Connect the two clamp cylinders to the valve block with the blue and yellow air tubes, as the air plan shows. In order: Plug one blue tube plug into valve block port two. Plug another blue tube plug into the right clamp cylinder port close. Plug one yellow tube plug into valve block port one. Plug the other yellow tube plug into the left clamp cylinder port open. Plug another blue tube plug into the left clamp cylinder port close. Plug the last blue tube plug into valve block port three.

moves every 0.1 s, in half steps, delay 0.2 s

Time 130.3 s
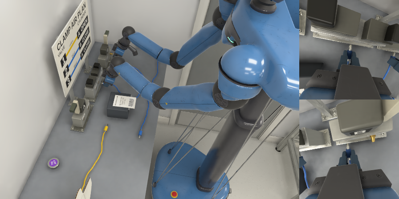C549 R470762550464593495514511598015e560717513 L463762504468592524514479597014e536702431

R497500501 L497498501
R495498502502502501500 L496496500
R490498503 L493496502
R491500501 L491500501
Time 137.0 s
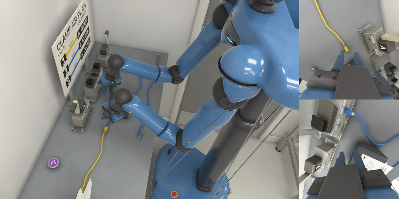C549 R468748472478597506588518543031e555717484 L473747425465593509437469571030e561725393

R504502394501536498500 L519498392503466499500
R505504397501538498500 L519496392503466499500
R504510403503538499500 L519494394503468497500
R504528420504536500500 L519494394503468497500
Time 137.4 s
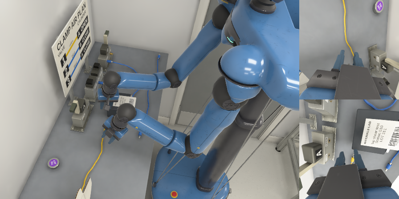C549 R469748448483598513597515517031e550712472 L477746401464593503421468552030e569726388

R503544441506534500500 L519496400501468498500
R501544464508526501500 L514496422501474498500
R500536483507516503500 L509496448501484498500
R502522494503508503500 L504498472500492500500
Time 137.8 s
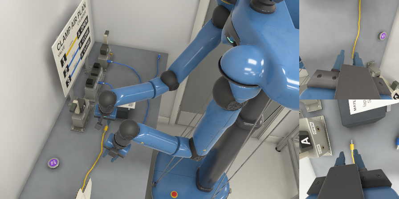C549 R470754431488597521599514490031e544704461 L481745378465594497410468531030e572726386

R502508501500504500500 L502500488498496499500
R500502500
hold
hold
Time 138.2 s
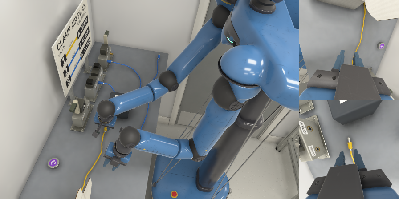C549 R470760428489596525597515483031e543701458 L482745371466594495408468523030e572726385

R500500500
R500506504500500496500
R501514509500500489500
R500524513501502485500
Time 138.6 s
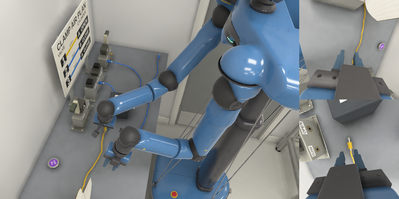C549 R470760428490596525597515483031e542701458 L482745371466594494408469523030e572726385

R499530515500502483500
R500532511500500487500
R502530507501500492500
R502526505500500496500
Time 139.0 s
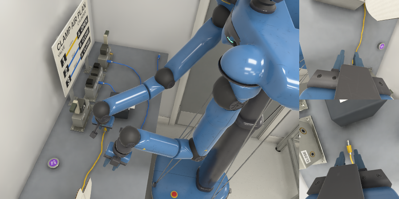C549 R470764430498597526598507482031e537696457 L482745371466594494408469523030e572726385

R502522505 L502498501
R503514503
R499506502500500500500
hold
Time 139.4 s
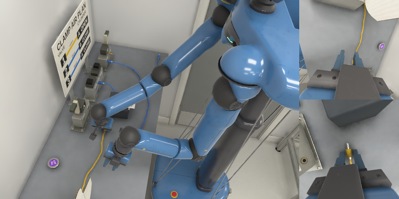C549 R470771432504597526598501482031e534692456 L482745371466594494408469523030e572726385

hold
R500500500500500500469
hold
hold
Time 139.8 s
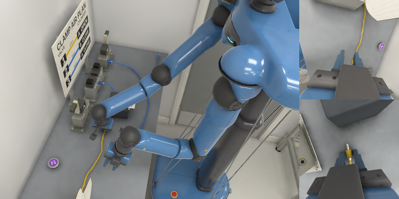C549 R470772432504597526598501482031e533691456 L482745371466594494408469523030e572726385

hold
hold
hold
R500498500
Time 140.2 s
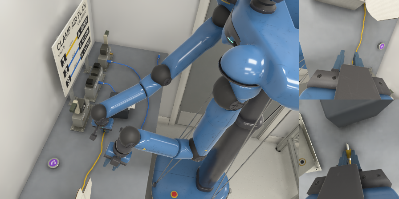C549 R470772432504597526598501482015e533691456 L482745371466594494408469523030e572726385

R502480501 L497502501
R502456501 L495504502
R507432505499500502500 L494506504498500499500
R512420509496500505500 L493506506496500499500
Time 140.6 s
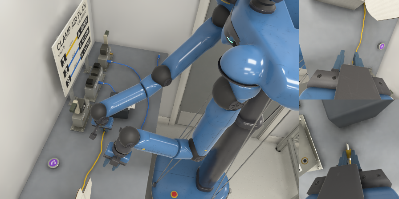C549 R470769432504597525598501482015e534693457 L482745371466594494408469523030e572726385

R517426517494498511500 L491506507
R522440527492498516500 L488508508498500499500
R524452537488498521500 L488508508496500499500
R531458548486498525500 L483510511
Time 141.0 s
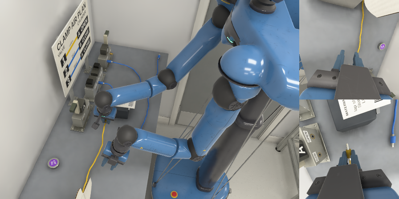C549 R472755434499597522598505482015e542702461 L480747372467594493408470524030e571726385

R537464561486496527500 L478512513496502499500
R537470576488496525500 L477514515496502499500
R537476589494498521500 L477514515494500498500
R534482596500500513500 L478516513493500497500
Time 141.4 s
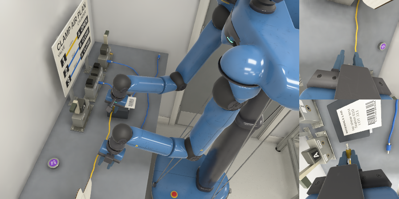C549 R480744446478597510596524483015e557715472 L476750374468594490407472525030e568726385

R530486601505500504500 L481516512491500496500
R529490603507502503500 L484516509491498496500
R529490603507502503500 L489516507491498496500
R529490603508502501500 L492516503491498496500
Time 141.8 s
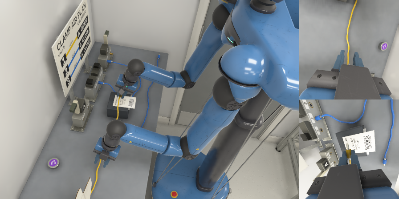C549 R487740467469595510593532484015e570723483 L471753377471594484407475526030e564725386

R529490603508500501500 L492514503491498496500
R529490603509500504500 L495512502491498496500
R529488603509502504500 L497510501493498497500
R529488603507502503500 L497508501493498497500
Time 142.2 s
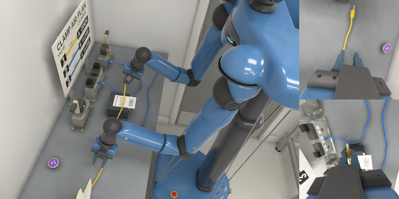C549 R493738487468594514593534485015e579725490 L469756378474594478406480526030e561725387

R528490596507502503500 L497506501494498498500
R522492577 L497504501496498499500
R516494553504500500500 L498504499
R508498529504500500500
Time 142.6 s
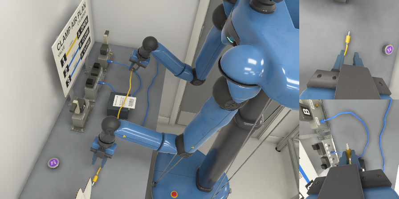C549 R499736509466592520592537486015e586726493 L469758378476593473405483526030e560725388

R504498512
R500498504
hold
hold
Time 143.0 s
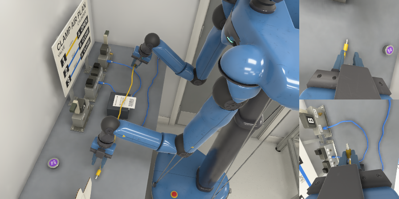C549 R502735517466591522592538487015e587726494 L468759378476593472405484526030e559724388

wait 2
L501508496498500493500
L503518493496500488500
L502528490495500485500
L502534488496502483500
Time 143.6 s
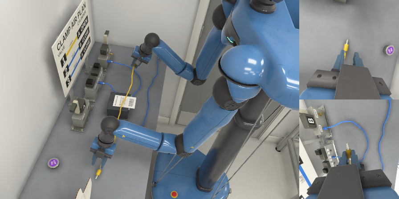C549 R502735517466591522592538487015e587726494 L469760378478593471404486526030e558724388

L502534488497502486500
L501532492497500490500
L500526494498500495500
L500522496499500497500
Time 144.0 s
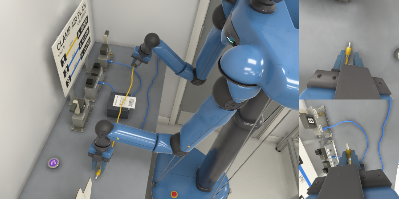C549 R501735517466591522592538487015e587726494 L469767376489594468404497527030e554723388

L501514498
L500506500
hold
hold
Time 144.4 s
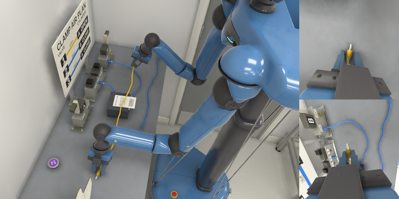C549 R502735517466591522592538487015e587726494 L469772375492594467404501527030e553723388

L500502500500500500470
hold
hold
hold
L503502499
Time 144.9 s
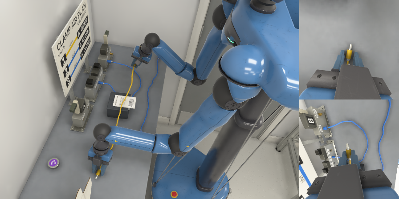C549 R502735517466591522592538487015e587726494 L469772375491594467404500526030e553723388

hold
R500500496500496500500 L502490501501502498500
R497500486500492500500 L506470502500504500500
R493500474501484498500 L504444512503510503500
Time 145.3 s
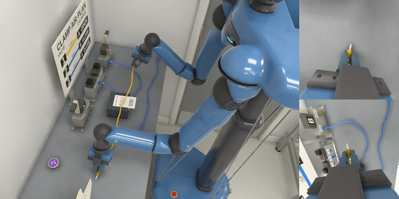C549 R502735517466591522592538487015e587726494 L469772375491594467404500527014e553723388

R490500464501474496500 L504426529506520507500
R488502457501470496500 L503420542507528509500
R487504455501468496500 L502426546507532509500
R487502455503466497500 L501434549507534509500
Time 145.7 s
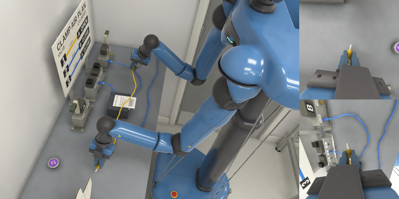C549 R500735510464592518593536501015e587726493 L470759379484595472407496537014e555724388

R487502456503468497500 L502442556508534507500
R485502456503468497500 L503452565506534507500
R481502459503468497500 L504464574505536504500
R479504464503468497500 L507476584504536501500
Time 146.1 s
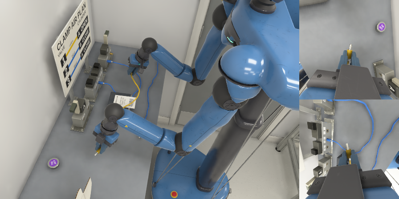C549 R497736502463592512592533522015e585726493 L470746389473594481419488557014e558724389

R478504468503468497500 L508484593502536501500
R474502473505468498500 L509490595503536499500
R467502479505468498500 L510492598501536498500
R463502484506468496500 L510492598501536498500
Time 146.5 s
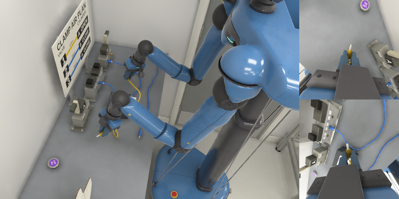C549 R492737493464593505583530548015e581725492 L472740410467594492440485579014e557724392

R460500491508468497500 L510494598501536498500
R459502495509468499500 L506494596501536498500
R456504498507468498500 L501494594500538500500
R457508501507470498500 L486498587500538500500
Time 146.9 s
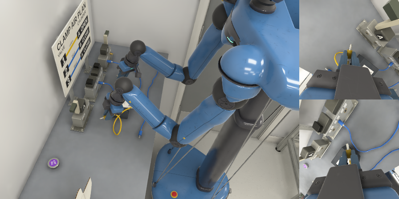C549 R484737490465594502569524568015e573724492 L474738432467594501464486592014e555723398

R459510502507470498500 L466502579499536502500
R461514500507468498500 L449512566499534502500
R463520501507468498500 L439528549500536504500
R467526502507468498500 L440544533500532504500
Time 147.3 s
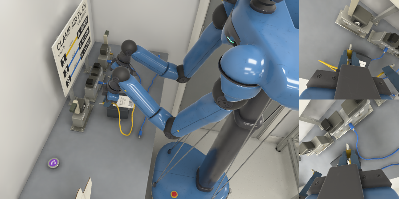C549 R474739490467594498551519584015e565721492 L469738450468594509491487599014e549719405

R470530501506468496500 L453556517500524504500
R473538503506470496500 L470560506501516503500
R473546503505474498500 L485556499502508501500
R478550502503480499500 L495548496
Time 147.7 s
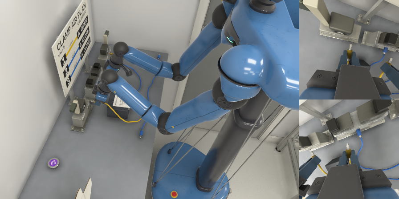C549 R467746490470595495529514595015e559719493 L457749457469594515513488598014e542716408

R484550503503486499500 L499540497
R489546502503492499500 L499532497
R491540501 L498528499
R496530500 L498524499
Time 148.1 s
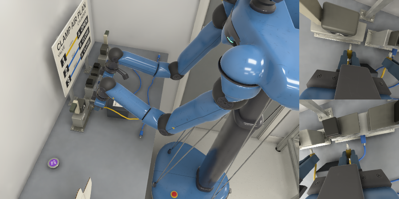C549 R462757491473596494515511598015e556718493 L456759457470594517515487598014e542716407

R497516501 L498516499
hold
R500500500
hold
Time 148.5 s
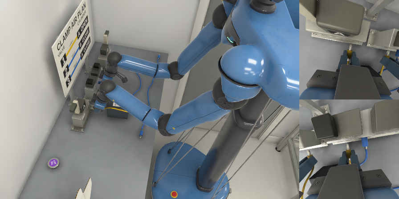C549 R461762491473596494515510598015e556718493 L456762457470594517515487598014e543716407

hold
hold
hold
hold
hold
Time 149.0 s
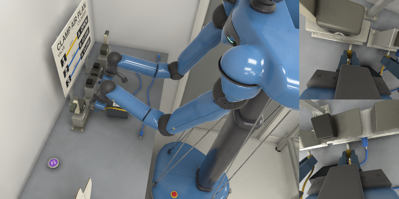C549 R461762491473596494515510598015e556718493 L456762457469594517515487598014e543716407

R497500501499500502500 L496500500501500503500
R493500502 L491500501500500504500
R491500501 L491502501
R489500500 L491502501
R489500500 L489502500
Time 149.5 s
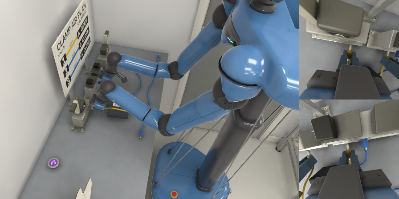C549 R461763491472596494515511598015e556718493 L455762457468593517515487598014e542716407

R489500502 L489500502
R490498503 L489500502
R491498501 L489500502
R491498501 L487500500
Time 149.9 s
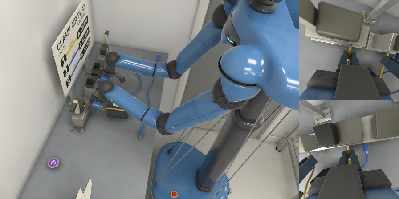C549 R458763491472596494515511598015e554717493 L453763457468593517515487598014e541716408

R489498502 L487500500
R486500503501500503500 L487500501
R484500503 L485500501501498503500
R484500503 L485502501
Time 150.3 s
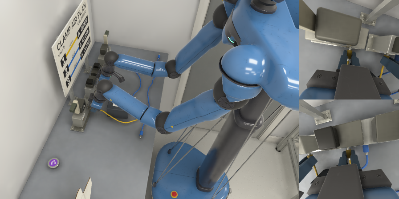C549 R457763492473596494515511598015e552716494 L452762458468593517515487598014e539715408

R487498501499500504500 L485500501
R482500502 L482500502499500502500
R480500503500500504500 L478500502500500504500
R477500504 L476502502
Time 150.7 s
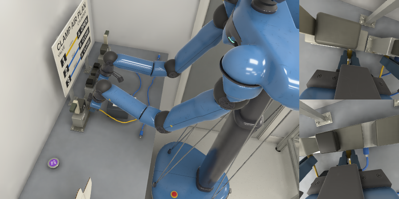C549 R455763492472596493514511598015e551715494 L450762458468593517515487598014e538714409

R473500503502502505500 L473502503
R471500504 L471500502500498504500
R473500503500500506500 L473502503
hold
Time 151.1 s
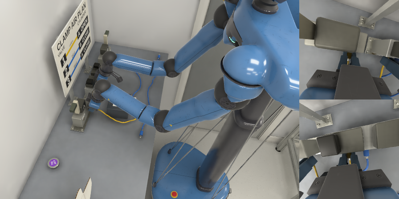C549 R454763492472596494515510598015e550714494 L449763458467593517515487598014e537713409

hold
R478500502 L476502502
R482500502500500504500 L480502501
R487500501 L485500501
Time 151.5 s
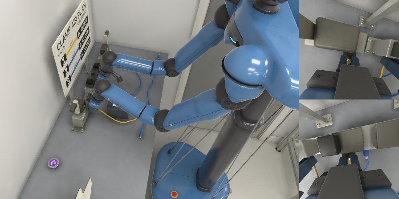C549 R454763492472596494514511598015e549714494 L449763458467593517515487598014e536713409

R489500502 L487500500501498503500
R493498502501500503500 L492500499
R496498500 L494500498499500502500
R500498500 L499500497
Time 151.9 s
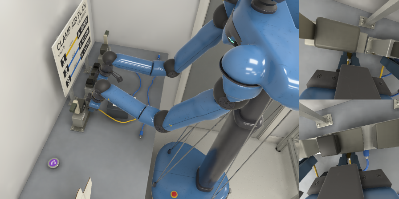C549 R454763492471596493514511598015e550714494 L449763458467593517515487598014e537713409

R503498499500500500500 L503500499500498500500
hold
hold
R503498499500500500516 L503500497500500500515
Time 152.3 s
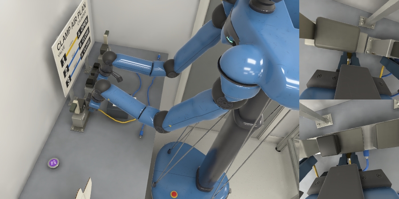C549 R454763492472596493514511598015e551715494 L449763458467593517515487598014e538714409

hold
L503500497
hold
hold
hold
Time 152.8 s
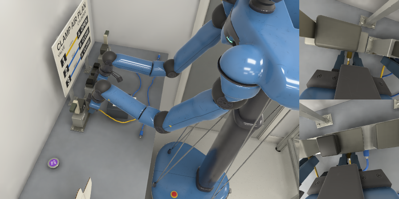C549 R454763492472596494514511598015e551715494 L449763458467593517515487598029e538714409

hold
R503500499
R502498501 L500496500
R507480503500502500500 L506480500500498500500
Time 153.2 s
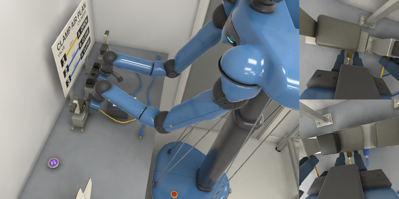C549 R455763492472596494514511598031e551715494 L450763457467593517515487598029e538714409

R518460509501506503500 L516462497500496500500
R539450527501516503500 L534450489503486499500
R557448547499526502500 L549446484504474495500
R565458559499534502500 L556458483506468496500
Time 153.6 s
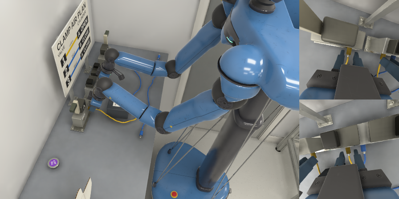C549 R458757493470595495518511598031e553716494 L452757457467593516512487598029e539715408

R565472565499536502500 L554474482506466496500
R566484568499536502500 L552486481507464494500
R566490570499538502500 L552492481507464494500
R567496570500538500500 L555496480507466494500
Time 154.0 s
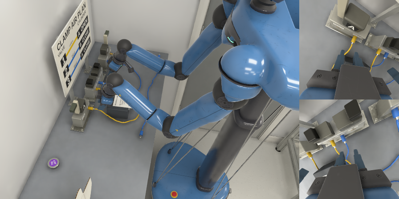C549 R470749505468595501538512592031e563721496 L462749453466593513491483598029e547719406

R570498569500536500500 L558498481509466493500
R570498569499536502500 L558500481508466495500
R570500569499538502500 L557502479506466496500
R570502569499538502500 L555504478506466496500
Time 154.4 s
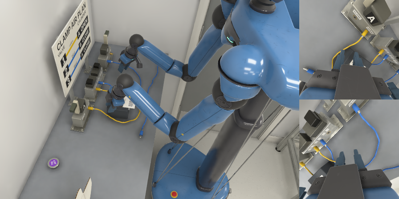C549 R487748522469594510564513575031e575724497 L476748449467594510461477589029e555722402

R568504569499536502500 L554504482508466497500
R568504569500536500500 L554504482508466497500
R568504569500536500500 L555506480508466497500
R568506569500538500500 L555508480505466498500
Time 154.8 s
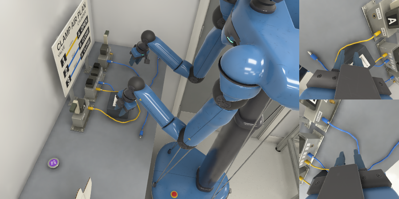C549 R502748537471594517583516554031e585726497 L488749444467594506439474575029e564725397

R571506567500538500500 L553512479501466496500
R569508567502536501500 L550516480500466496500
R567514566502536501500 L548518482498464495500
R565520565503536499500 L546522481496466494500
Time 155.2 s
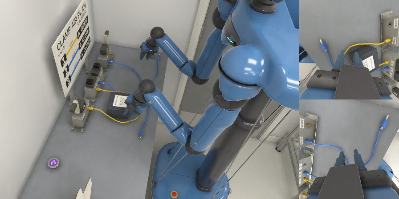C549 R518749552476594524594516529031e591726496 L500751440469595501421474555029e572726391

R566526563503538499500 L545524483496466494500
R565530561503538499500 L545528483494466493500
R560532557503534499500 L541526483492468493500
R547526546503526499500 L531520486494476493500
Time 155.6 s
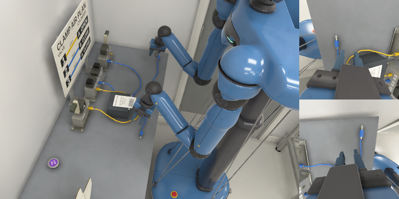C549 R532754566484594531599516501031e594727494 L510756436474596490408478533029e577727388

R533518532503518499500 L521514491496484494500
R517508517503512499500 L512508496497490497500
R506502507 L504504500
R502500501
